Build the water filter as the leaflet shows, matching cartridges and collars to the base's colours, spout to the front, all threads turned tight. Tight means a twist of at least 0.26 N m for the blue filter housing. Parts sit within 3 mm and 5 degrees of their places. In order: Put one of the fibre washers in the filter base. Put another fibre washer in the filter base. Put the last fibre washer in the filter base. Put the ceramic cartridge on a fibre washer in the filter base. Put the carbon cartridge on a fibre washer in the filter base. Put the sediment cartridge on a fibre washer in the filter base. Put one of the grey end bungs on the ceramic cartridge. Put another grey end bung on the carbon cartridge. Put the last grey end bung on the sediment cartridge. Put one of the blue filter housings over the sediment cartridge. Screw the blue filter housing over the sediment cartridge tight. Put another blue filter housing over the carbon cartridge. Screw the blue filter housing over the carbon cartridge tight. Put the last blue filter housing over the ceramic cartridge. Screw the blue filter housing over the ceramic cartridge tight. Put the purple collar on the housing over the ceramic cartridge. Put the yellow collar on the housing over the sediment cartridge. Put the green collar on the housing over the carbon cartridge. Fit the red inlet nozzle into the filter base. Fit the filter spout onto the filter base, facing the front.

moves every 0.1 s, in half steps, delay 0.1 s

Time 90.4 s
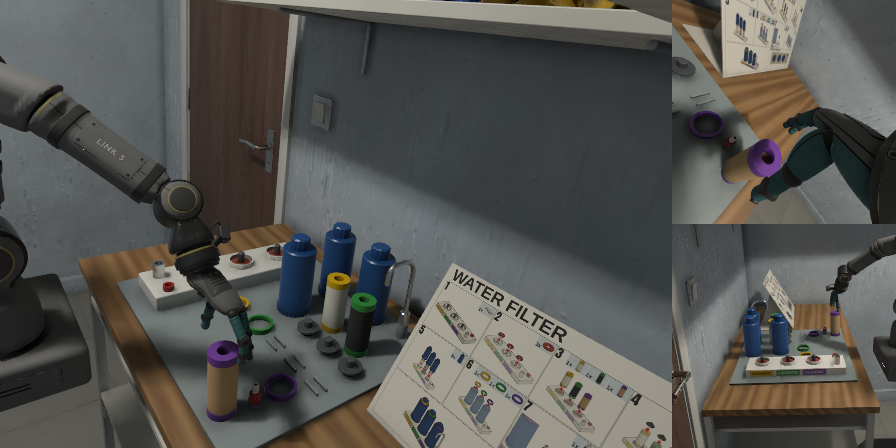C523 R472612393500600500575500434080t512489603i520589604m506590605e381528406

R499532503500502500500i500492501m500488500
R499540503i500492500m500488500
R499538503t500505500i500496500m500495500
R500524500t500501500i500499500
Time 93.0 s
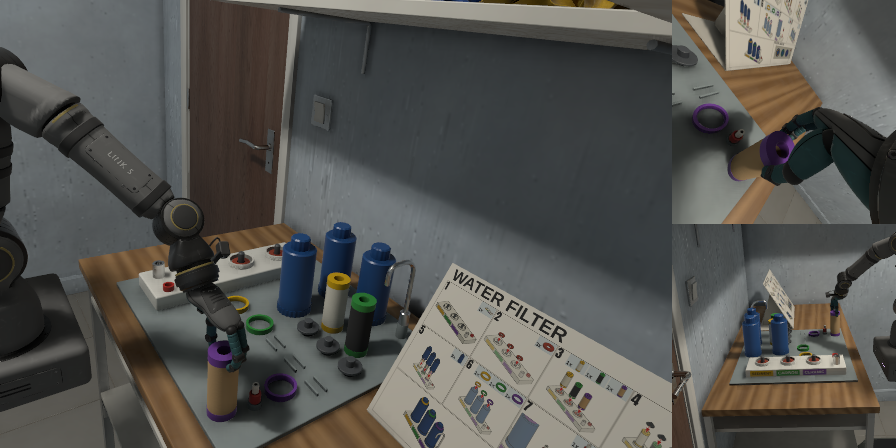C523 R471619394500600500575500434042t513511604i520566605m505566605e385528409

R474452581
R467452601
R464452609
R464452613
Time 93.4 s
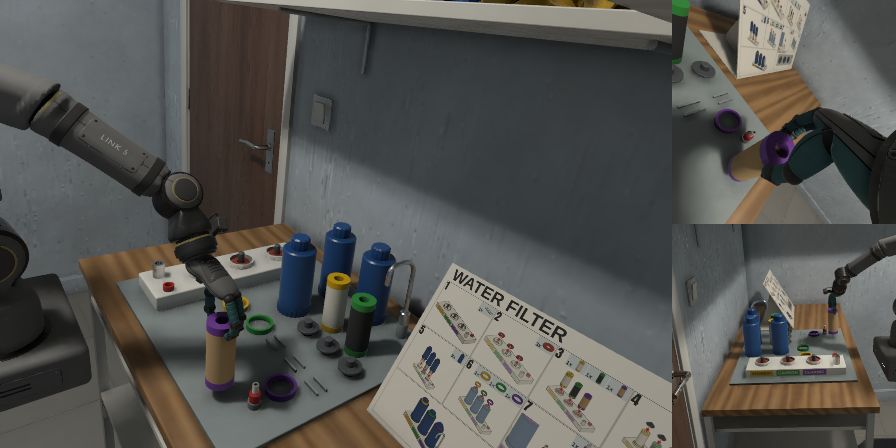C523 R467611406500600500575500434042t513511604i520566605m505566605e379528405

R462452614
R462454614
R460454615
R460458615
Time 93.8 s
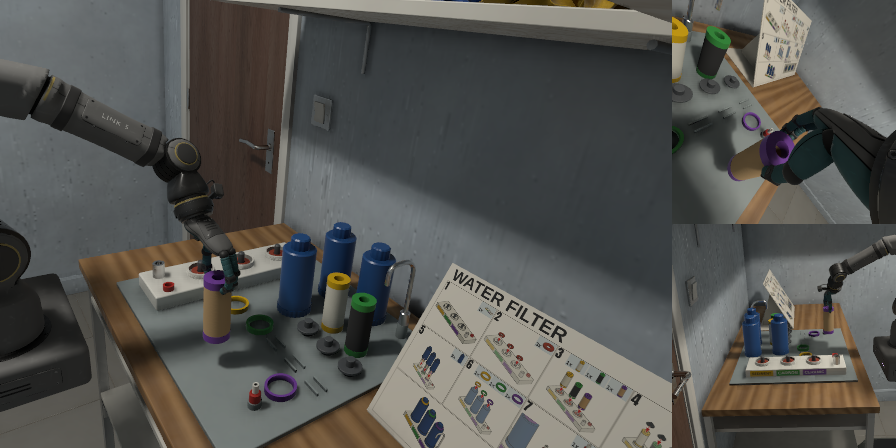C523 R461603425500600500575500434042t513511604i520566605m505566605e376528404

R458462616
R456474617
R455486619
R455498619
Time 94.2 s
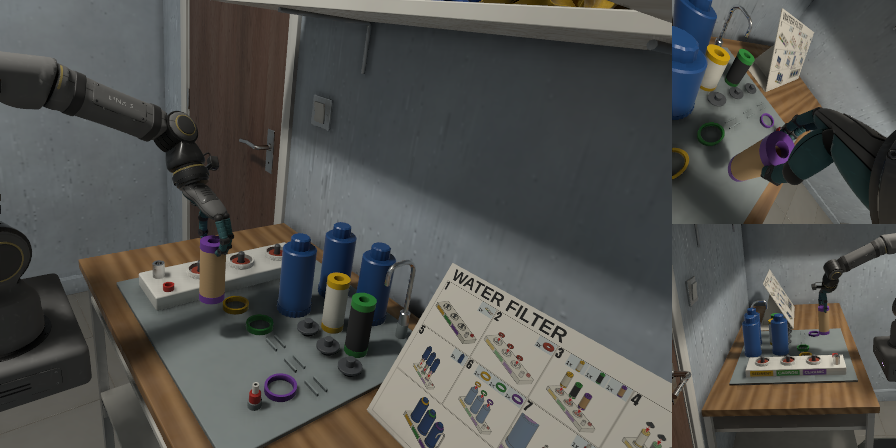C523 R454597445500600500575500433042t513511604i520566605m505566605e378528408

R455504619
R455508617t500514498m500493499
R454508616
R459508607
